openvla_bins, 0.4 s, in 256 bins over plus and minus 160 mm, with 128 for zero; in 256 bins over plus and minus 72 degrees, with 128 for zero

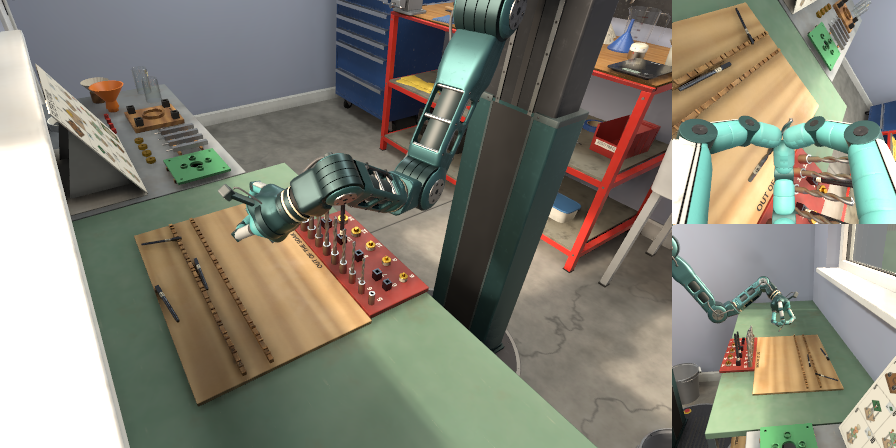R -159 -16 837, -50 3 87, 66 -64 40, 3, tips 0 -12 137, 7 4 137, -8 4 137. Base. Camera 657, 1 -80 -60

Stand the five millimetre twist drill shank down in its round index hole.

192 111 66 142 106 143 1 128 128 128 128 128 128 128 128 128 128 128 128
